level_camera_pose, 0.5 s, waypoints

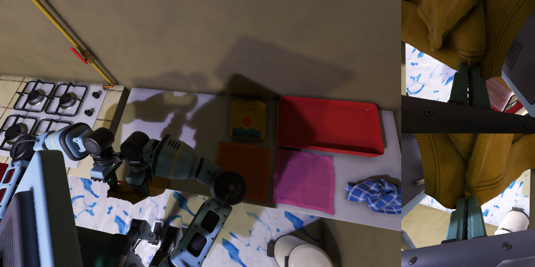R -280 688 42, -10 79 -60, 13 61 78, 3. L -414 697 64, -11 79 -61, -13 -62 -78, 4. Base. Camera 898, -10 93 35, 99 11 0
R430672260490579440513561578003 L397674266489579439487438422004 B500500500

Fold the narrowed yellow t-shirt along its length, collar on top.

R431678269490579439513561578003 L398680274489579439487438422004
